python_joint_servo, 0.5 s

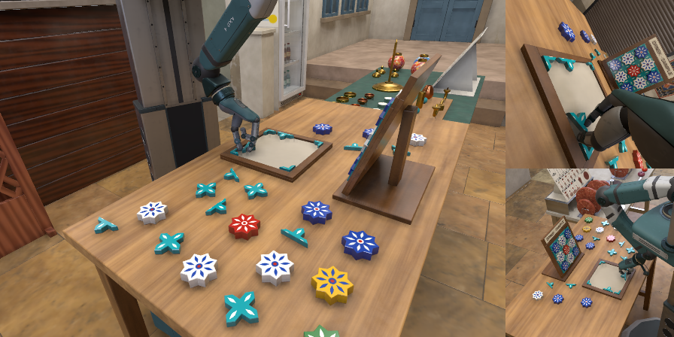R joints -24 101 126 -87 -23, 257 86 24, 18 -18 -97, 74 67 2, 4, tips 15 33 124, 17 59 126, 6 44 70. Torso joints 935. Base. Camera 954 -259 392, -77 41 -49, 48 87 -4
arm.servo_j([-0.411, 1.766, 2.194, -1.524, -0.408])
arm.gripper.move(0.004)
arm.move_thumb(0.015, 0.033, 0.124)
arm.move_index(0.017, 0.059, 0.126)
arm.move_middle(0.006, 0.044, 0.070)
torso.move(0.935)
base.move(0.000, 0.000, 0.000)

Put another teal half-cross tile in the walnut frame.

arm.servo_j([-0.412, 1.601, 2.221, -1.153, -0.395])
arm.gripper.move(0.005)
arm.move_thumb(0.015, 0.032, 0.124)
arm.move_index(0.016, 0.061, 0.126)
arm.move_middle(0.006, 0.044, 0.071)
